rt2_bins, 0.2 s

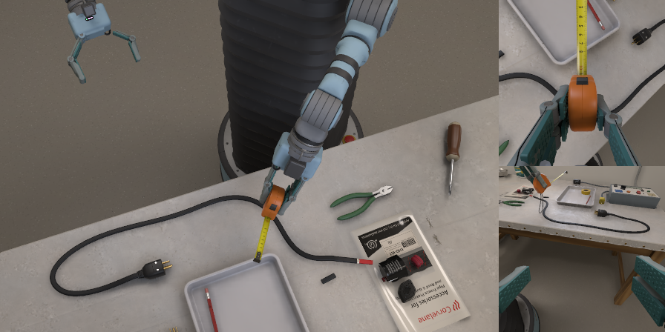R 386 -299 145, 54 70 -48, 81 -58 6, 120. L 506 164 120, 46 -17 -87, 14 -95 27, 29. Camera 976 365 1196, -42 -23 -88, -44 90 -2

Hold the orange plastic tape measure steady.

0 136 139 126 111 128 138 0 142 118 131 151 106 80 217
